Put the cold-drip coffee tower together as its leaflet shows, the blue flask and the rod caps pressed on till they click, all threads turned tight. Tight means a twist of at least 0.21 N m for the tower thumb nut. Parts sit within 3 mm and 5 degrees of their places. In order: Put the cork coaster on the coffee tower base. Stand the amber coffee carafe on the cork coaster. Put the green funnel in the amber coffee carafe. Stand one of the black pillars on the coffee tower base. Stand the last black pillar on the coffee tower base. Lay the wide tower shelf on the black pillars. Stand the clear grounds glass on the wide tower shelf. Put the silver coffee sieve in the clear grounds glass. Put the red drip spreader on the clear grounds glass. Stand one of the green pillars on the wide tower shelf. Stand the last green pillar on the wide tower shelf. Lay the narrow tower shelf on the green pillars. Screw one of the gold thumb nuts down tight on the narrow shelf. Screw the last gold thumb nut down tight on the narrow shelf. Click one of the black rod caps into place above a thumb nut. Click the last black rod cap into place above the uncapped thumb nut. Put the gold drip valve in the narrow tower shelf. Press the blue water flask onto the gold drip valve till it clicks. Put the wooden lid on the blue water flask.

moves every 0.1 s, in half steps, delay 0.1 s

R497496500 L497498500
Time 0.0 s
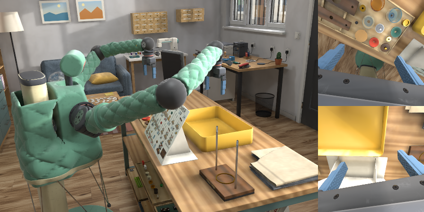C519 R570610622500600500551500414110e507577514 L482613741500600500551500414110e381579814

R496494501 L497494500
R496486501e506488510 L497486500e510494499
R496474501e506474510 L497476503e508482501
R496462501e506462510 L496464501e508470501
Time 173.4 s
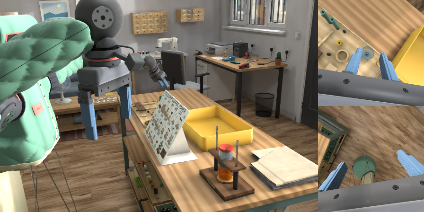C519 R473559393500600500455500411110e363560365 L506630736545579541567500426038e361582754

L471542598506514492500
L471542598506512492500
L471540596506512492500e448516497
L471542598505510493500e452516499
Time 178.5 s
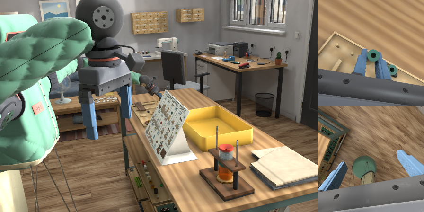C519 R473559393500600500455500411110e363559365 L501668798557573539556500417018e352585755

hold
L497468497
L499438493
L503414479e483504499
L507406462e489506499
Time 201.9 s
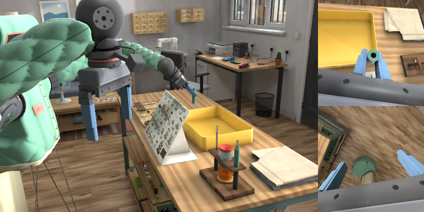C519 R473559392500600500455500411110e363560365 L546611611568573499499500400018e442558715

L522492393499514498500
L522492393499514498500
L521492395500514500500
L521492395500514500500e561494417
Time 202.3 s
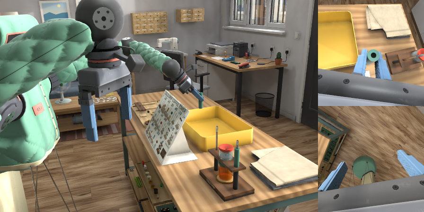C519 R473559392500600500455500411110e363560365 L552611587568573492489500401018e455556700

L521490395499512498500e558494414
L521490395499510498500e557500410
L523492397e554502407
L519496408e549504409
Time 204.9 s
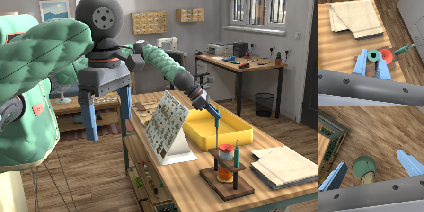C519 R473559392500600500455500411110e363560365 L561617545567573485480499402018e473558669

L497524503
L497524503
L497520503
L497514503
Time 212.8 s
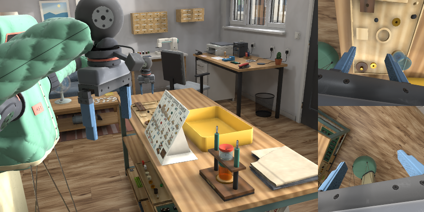C519 R473559393500600500455500411110e363560365 L473647748499600504599501517064e348586755

L465556582493480498500e475516498
L463556586496486498500e477514498
L465554582499494498500
L462556582
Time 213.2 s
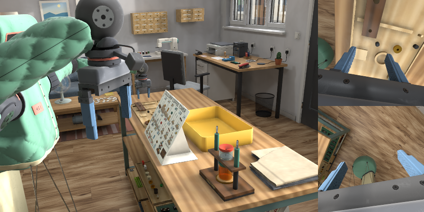C519 R473559393500600500455500411110e363559365 L466660767499600500596501527064e341589754

L467548573
L474540562
L479528544
L486516527
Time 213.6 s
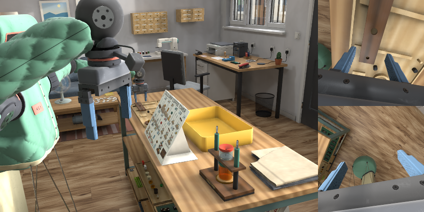C519 R473559393500600500455500411110e363559365 L460670780500600500596500527064e339589754

L492504512
L497498503
hold
hold
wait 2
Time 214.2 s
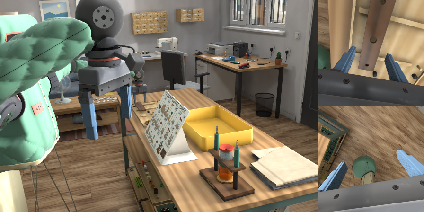C519 R473559393500600500455500411110e363559365 L459671782500600500596500527064e339589754

L500494497
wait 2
L497496497
hold
L499498498
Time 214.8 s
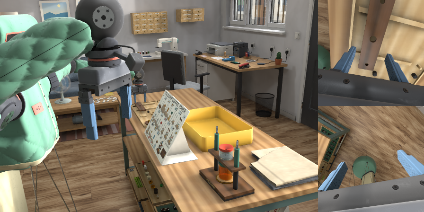C519 R473559393500600500455500411110e363559365 L460670782500600500596500527064e339589754

L497514500
L497532500
L497540500500498500500e516504500
L499538498
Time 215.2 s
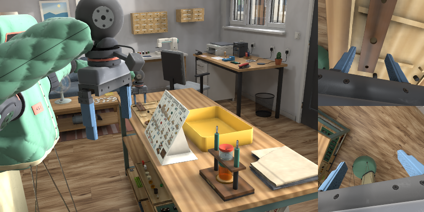C519 R473559393500600500455500411110e363559365 L459676782500600500596500527064e341589754

L499526498
L496516498
L496506498
hold
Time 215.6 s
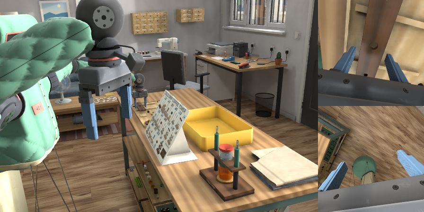C519 R473559393500600500455500411110e363559365 L459682782499600500596501528064e342589754

hold
L499496498500500500460
L499496498500500500460
L499496498500500500460
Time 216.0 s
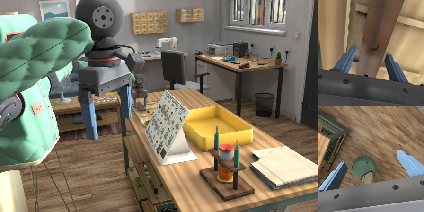C519 R473559393500600500455500411110e363559365 L459682782499600500596501528048e342589754

L497496500502500499460
L499492498502500499490
L499480498500500500490
L499468498500500500490
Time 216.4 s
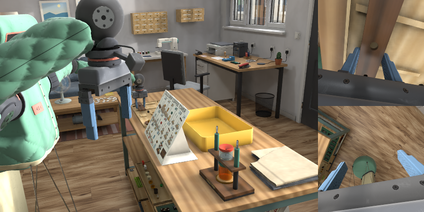C519 R473559393500600500455500411110e363559365 L460680782500600500596500528047e341589754

L497468500
L499472498
L499482498
hold
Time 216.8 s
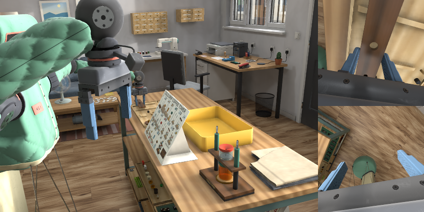C519 R473559393500600500455500411110e363559365 L459675782500600500596500528047e340589754

L499496498
hold
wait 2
L506476482
L513454463
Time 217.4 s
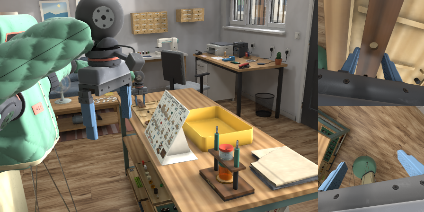C519 R473559393500600500455500411110e363559365 L460674781500600500596500528047e340589754

L522438442
L526430428
L529428420e523496502
L531430419e527500501
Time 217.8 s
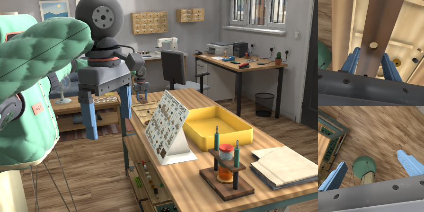C519 R473559393500600500455500411110e363560365 L466660767500600501596500528047e341588754

L531430419
L532428418
L529432420
L531430419
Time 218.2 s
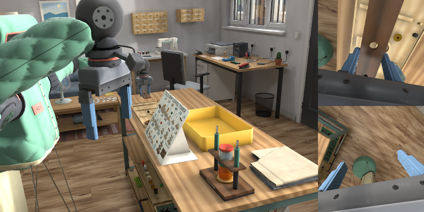C519 R473559393500600500455500411110e363560365 L473646749500600501596500528047e347587755

L532428418
L532430420
L532428418
L531430419
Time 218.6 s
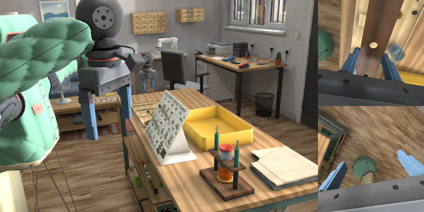C519 R473559393500600500455500411110e363560365 L480631732500600501596500528047e356583755

L531430419
L531430419
L532430418500498500500
L532436418
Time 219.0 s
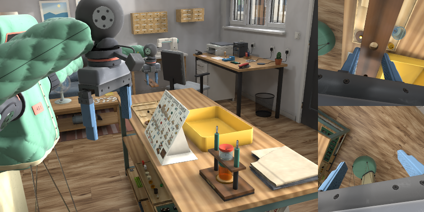C519 R473559393500600500455500411110e363560365 L487617714500600501596500529047e368578753

L534448411e575458483
L536468406e578458481
L540478398
L540490395
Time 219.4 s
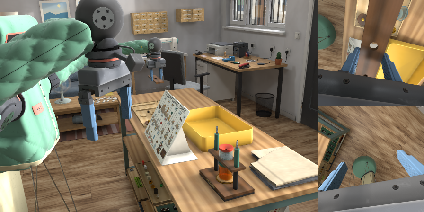C519 R473559393500600500455500411110e363560365 L496609694500600501596500529047e384570750

L538496400
L540498398499498498500
L539498401e590468461
L538496400e589464456
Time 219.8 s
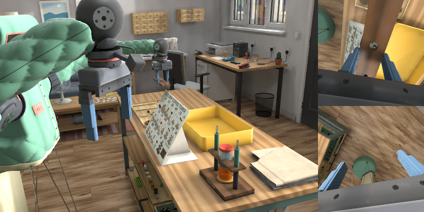C519 R473559393500600500455500411110e363560365 L505609672500600501595500530047e401564743

L539496401e590472452
L540498398e595476445
L539498401e590472442
L538498402
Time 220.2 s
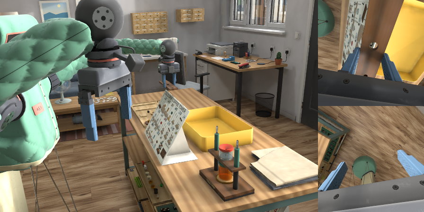C519 R473559392500600500455500411110e363560365 L514609650500600501595500530047e419557733

L539496401
L539496401
L538498402499498498500e582486430
L538498402e582482423
